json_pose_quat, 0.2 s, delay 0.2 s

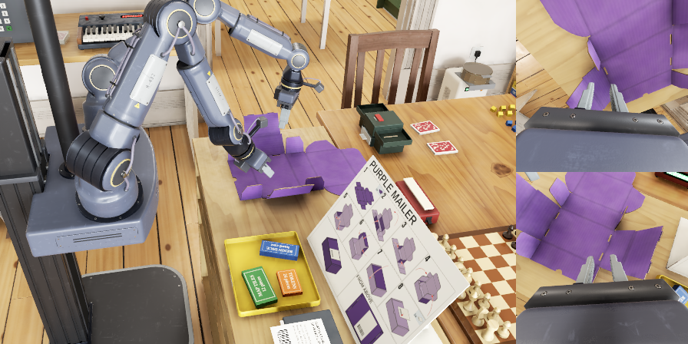R 480 -35 875, 54 25 -80, 49 -87 6, 30. L 594 193 879, -14 -7 -99, -48 -87 13, 29. Base. Camera 190 -1141 1764, 19 76 -62, 98 -21 3
{"right": {"position": [0.480, -0.035, 0.875], "rotation": [0.050, -0.916, -0.252, -0.309], "gripper": 0.030}, "left": {"position": [0.594, 0.193, 0.879], "rotation": [0.050, 0.964, -0.253, -0.062], "gripper": 0.029}, "base": [0.000, 0.000, 0.000]}

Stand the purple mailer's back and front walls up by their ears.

{"right": {"position": [0.455, -0.035, 0.848], "rotation": [0.064, -0.898, -0.034, -0.435], "gripper": 0.033}, "left": {"position": [0.625, 0.190, 0.849], "rotation": [0.070, 0.993, -0.046, -0.086], "gripper": 0.032}}
